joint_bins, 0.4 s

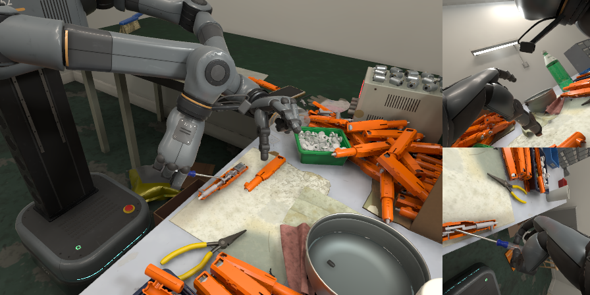R joints 88 19 -87 57 87 -107 107, 612 -60 801, -50 4 -87, 40 -88 -27, 0, tips 17 33 107, 25 56 109, 6 45 64, -14 43 56. L joints 58 52 -70 84 113 22 -27, 774 102 852, 69 -49 -53, -52 18 -84, 73, tips 33 14 121, 30 -110 121, 6 -40 65, -13 -38 59. Torso joints 514. Camera 956 -388 1192, -46 67 -57, 82 58 2

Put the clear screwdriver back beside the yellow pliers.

128 130 128 130 128 128 129 0 128 128 128 128 128 128 128 128 128 128 128 128 128 128 128 128 128 128 128 195 128 128 128 128 128 128 128 128 128 128 128 128 128
